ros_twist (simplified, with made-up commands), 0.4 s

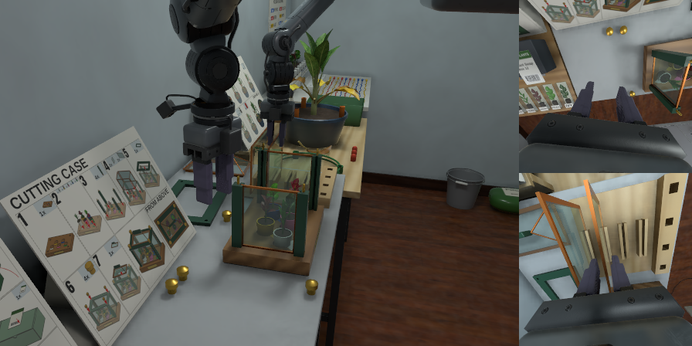R 422 -338 135, 1 0 -100, -100 1 -1, 24. L 410 287 247, 0 0 -100, -35 -94 0, 42. Base. Camera 182 961 571, 20 -90 -38, -97 -23 3

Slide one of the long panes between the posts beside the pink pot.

right_twist: {linear: {x: 0.000, y: 0.000, z: 0.000}, angular: {x: 0.00, y: 0.00, z: 0.00}}
right_gripper: {position: 0.000}
left_twist: {linear: {x: 0.000, y: 0.000, z: 0.000}, angular: {x: 0.00, y: 0.00, z: 0.00}}
left_gripper: {position: 0.042}
cmd_vel: {linear: {x: 0.000, y: 0.000}, angular: {z: 0.000}}
